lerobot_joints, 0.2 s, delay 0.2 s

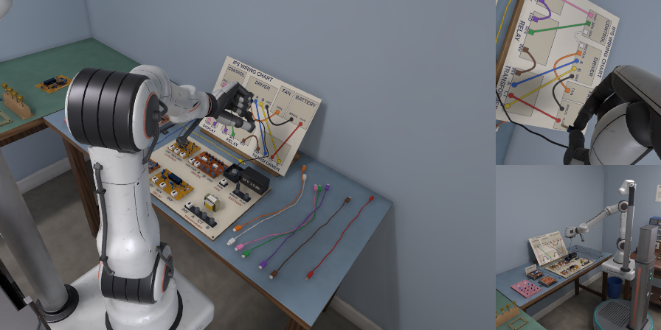R joints -34 -3 129 -111 41 36, 620 152 1093, 63 -62 -47, 69 72 -3, 0, tips 26 53 155, 26 75 157, 9 64 89, -15 61 80, -31 59 72. Torso joints 502. Base. Camera -134 -354 1719, 62 42 -66, 63 -77 11
{"j1.pos": -33.6, "j2.pos": -3.0, "j3.pos": 128.7, "j4.pos": -111.2, "j5.pos": 40.6, "j6.pos": 35.6, "grip.pos": 0, "thumb_x.pos": 25.8, "thumb_y.pos": 52.8, "thumb_z.pos": 155.4, "index_x.pos": 26.4, "index_y.pos": 75.4, "index_z.pos": 157.1, "middle_x.pos": 9.3, "middle_y.pos": 63.9, "middle_z.pos": 88.8, "ring_x.pos": -14.5, "ring_y.pos": 60.8, "ring_z.pos": 79.5, "little_x.pos": -31.5, "little_y.pos": 58.8, "little_z.pos": 72.0, "t1.pos": 502.3, "forward.pos": 0.0, "left.pos": 0.0, "turn_left.pos": 0.0}

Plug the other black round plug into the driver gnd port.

{"j1.pos": -47.0, "j2.pos": 8.1, "j3.pos": 129.3, "j4.pos": -121.7, "j5.pos": 60.1, "j6.pos": 42.6, "grip.pos": 0, "thumb_x.pos": 28.7, "thumb_y.pos": 78.9, "thumb_z.pos": 139.4, "index_x.pos": 31.3, "index_y.pos": 52.3, "index_z.pos": 140.0, "middle_x.pos": 9.3, "middle_y.pos": 64.0, "middle_z.pos": 88.8, "ring_x.pos": -14.9, "ring_y.pos": 61.2, "ring_z.pos": 80.0, "little_x.pos": -30.1, "little_y.pos": 58.8, "little_z.pos": 72.9, "t1.pos": 502.3, "forward.pos": -0.1, "left.pos": 0.2, "turn_left.pos": 0.0}
